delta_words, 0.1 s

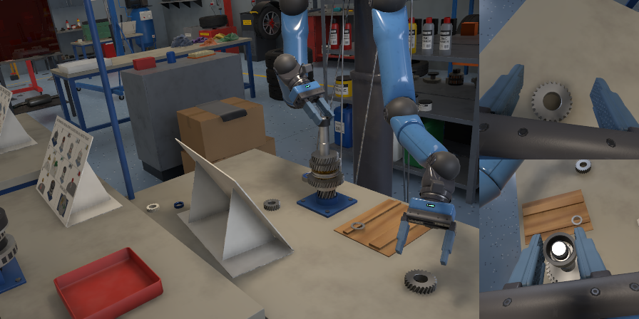R 213 400 1270, 42 64 -64, -84 0 -54, 39. L 346 604 833, -44 64 -63, -82 0 58, 85. Base. Camera 695, -4 37 93, 99 11 0

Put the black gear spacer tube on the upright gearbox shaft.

R down 31 away 1 tipaway 0 close 12 L right 0 B500500500
